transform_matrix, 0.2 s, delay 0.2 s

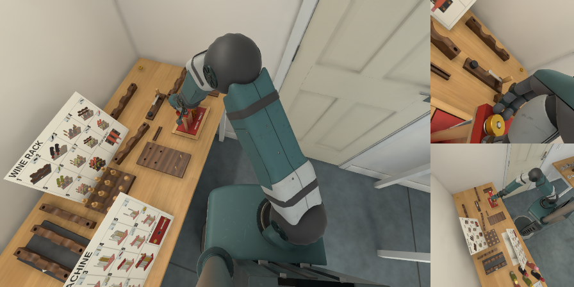R 528 367 197, 20 -13 -97, 58 82 1, 33, tips 15 23 124, 23 70 125, 7 71 125. Base. Head 4 64. Camera 2 177 929, 44 3 -90, 6 -100 0
matrix: -0.794 0.575 0.197 0.528 0.562 0.818 -0.125 0.367 -0.233 0.011 -0.972 0.197; gripper: 0.033; thumb: 0.015 0.023 0.124; index: 0.023 0.070 0.125; middle: 0.007 0.071 0.125
base: 0.000 0.000 0.000
head: 0.065 1.110

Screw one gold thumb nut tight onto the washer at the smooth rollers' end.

matrix: -0.818 0.527 0.232 0.527 0.506 0.850 -0.145 0.367 -0.274 -0.001 -0.962 0.195; gripper: 0.032; thumb: 0.015 0.022 0.125; index: 0.024 0.070 0.125; middle: 0.007 0.070 0.125
base: 0.000 0.000 0.001
head: 0.064 1.110
